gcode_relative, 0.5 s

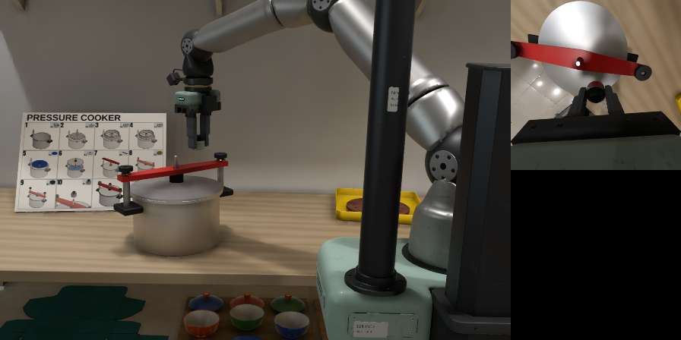R 475 469 252, 0 0 -100, 82 -58 0, 31. Base. Camera -830 323 498, 97 1 -23, 1 -100 2

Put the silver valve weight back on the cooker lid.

G91 G1 X3.2 Y49.5 Z-10.8 A0.1 B-0.4 C-14.0 S21.8
